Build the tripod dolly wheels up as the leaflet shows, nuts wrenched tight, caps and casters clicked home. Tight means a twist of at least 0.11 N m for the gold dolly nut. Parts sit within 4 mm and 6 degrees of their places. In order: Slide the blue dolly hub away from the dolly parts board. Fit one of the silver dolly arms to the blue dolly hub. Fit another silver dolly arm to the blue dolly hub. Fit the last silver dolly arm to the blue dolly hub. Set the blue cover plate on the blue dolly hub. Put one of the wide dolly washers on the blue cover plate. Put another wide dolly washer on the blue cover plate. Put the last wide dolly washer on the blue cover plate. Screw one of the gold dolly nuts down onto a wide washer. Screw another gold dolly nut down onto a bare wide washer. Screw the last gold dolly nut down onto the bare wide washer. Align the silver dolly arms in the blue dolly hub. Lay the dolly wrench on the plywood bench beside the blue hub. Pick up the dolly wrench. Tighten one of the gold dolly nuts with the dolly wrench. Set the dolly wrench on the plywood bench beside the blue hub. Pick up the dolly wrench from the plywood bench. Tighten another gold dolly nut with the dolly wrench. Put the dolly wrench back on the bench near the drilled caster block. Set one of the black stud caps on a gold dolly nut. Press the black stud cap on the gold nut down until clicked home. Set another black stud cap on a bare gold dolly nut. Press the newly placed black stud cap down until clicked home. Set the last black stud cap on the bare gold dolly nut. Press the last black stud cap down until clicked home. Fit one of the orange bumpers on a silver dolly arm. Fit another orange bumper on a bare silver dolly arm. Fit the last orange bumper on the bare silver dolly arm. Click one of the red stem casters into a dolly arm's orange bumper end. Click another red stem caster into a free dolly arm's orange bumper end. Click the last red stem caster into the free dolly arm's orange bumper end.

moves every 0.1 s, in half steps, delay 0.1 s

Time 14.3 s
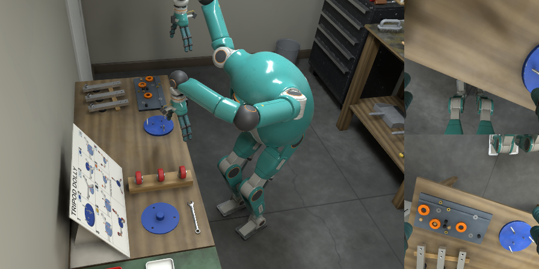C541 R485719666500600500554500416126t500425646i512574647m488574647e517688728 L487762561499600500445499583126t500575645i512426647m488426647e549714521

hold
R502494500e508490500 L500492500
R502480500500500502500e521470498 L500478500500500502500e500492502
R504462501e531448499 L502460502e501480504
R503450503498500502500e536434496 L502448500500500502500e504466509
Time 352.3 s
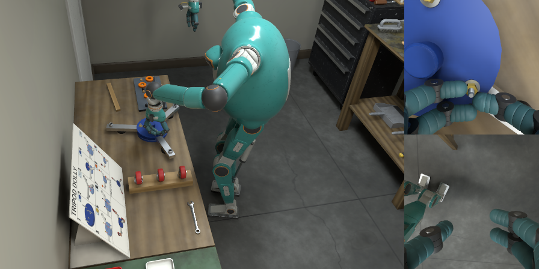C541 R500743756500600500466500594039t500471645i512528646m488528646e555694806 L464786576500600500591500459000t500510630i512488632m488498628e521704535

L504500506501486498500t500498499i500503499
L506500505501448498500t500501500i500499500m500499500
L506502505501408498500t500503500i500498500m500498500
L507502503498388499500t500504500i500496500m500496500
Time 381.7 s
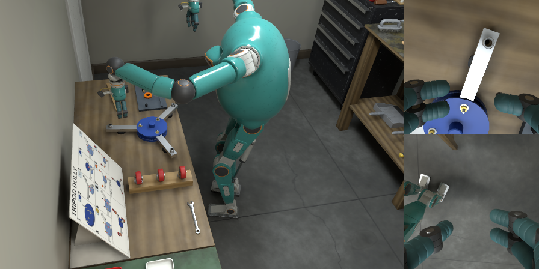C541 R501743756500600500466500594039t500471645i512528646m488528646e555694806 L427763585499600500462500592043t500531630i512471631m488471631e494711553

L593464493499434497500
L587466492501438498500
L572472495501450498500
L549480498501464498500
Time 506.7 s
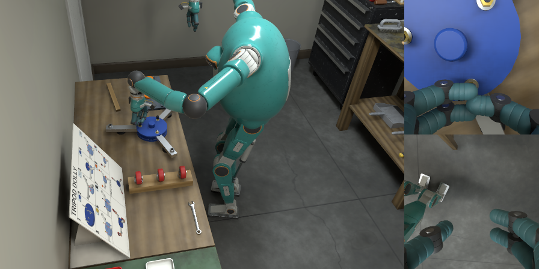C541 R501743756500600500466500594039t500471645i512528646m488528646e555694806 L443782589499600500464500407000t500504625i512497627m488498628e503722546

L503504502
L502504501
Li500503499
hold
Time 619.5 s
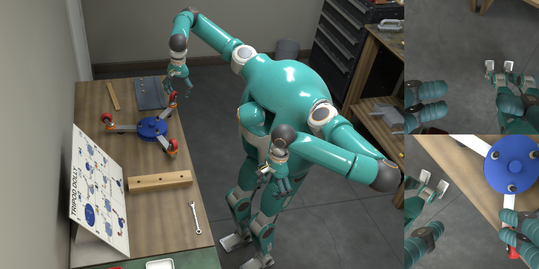C541 R486741594501600501410501543059t500461646i512537647m488538647e496690667 L568742463500600500447500585046t500532629i512469630m488469630e637697438

done
